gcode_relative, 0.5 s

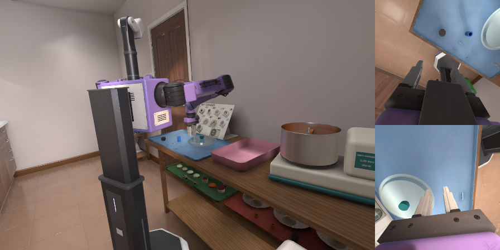R 444 -81 110, 0 1 -100, -93 36 0, 30. L 451 270 293, 0 0 -100, 0 -100 0, 72. Base. Camera -638 -767 463, 81 54 -22, 54 -84 -7

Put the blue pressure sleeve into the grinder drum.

T1 G91 G1 X2.9 Y26.1 Z-8.3 A-0.9 B-0.1 C3.1 S29.9
